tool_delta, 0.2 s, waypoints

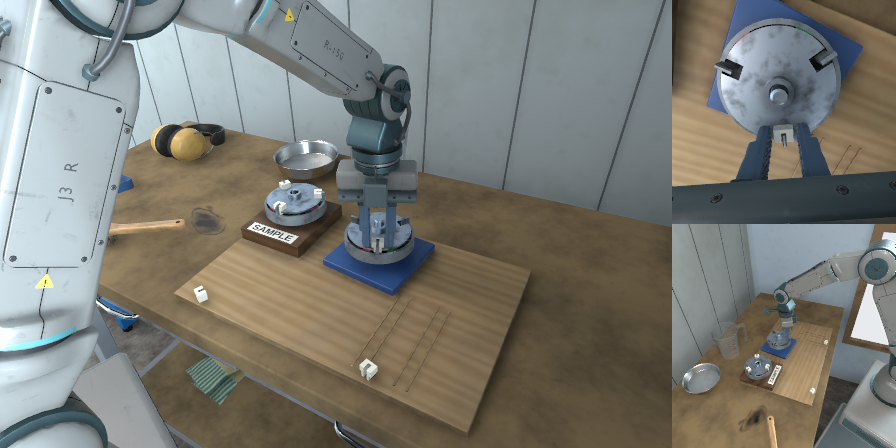R 39 425 565, 0 100 -6, 99 -1 -13, 24. Camera 1371, -3 57 82, 100 6 0

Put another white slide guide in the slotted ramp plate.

R500499493
